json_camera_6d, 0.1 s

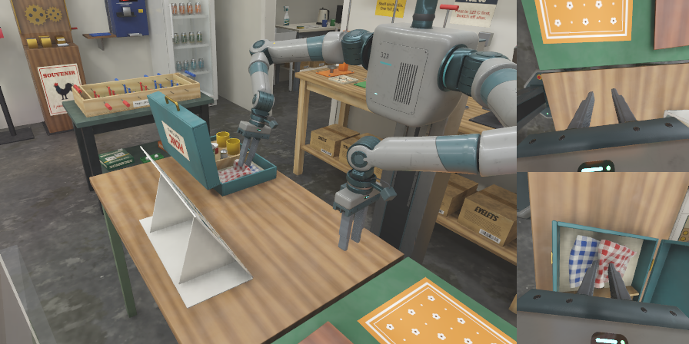R -56 -35 1437, -29 91 29, -77 -5 -64, 26. L 244 184 949, -2 88 48, -77 29 -56, 42. Base. Camera 1526, 2 -88 -48
{"right": {"position": [-0.056, -0.035, 1.437], "rotation": [0.572, 0.406, -0.713, -0.766, -0.046, -0.641], "gripper": 0.026}, "left": {"position": [0.244, 0.184, 0.949], "rotation": [0.634, 0.382, -0.673, -0.773, 0.289, -0.564], "gripper": 0.042}, "base": [0.000, 0.000, 0.000]}

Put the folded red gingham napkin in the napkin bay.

{"right": {"position": [-0.046, -0.085, 1.417], "rotation": [0.575, 0.403, -0.712, -0.783, 0.018, -0.622], "gripper": 0.030}, "left": {"position": [0.244, 0.184, 0.949], "rotation": [0.634, 0.384, -0.672, -0.773, 0.289, -0.564], "gripper": 0.042}, "base": [0.000, 0.000, 0.000]}
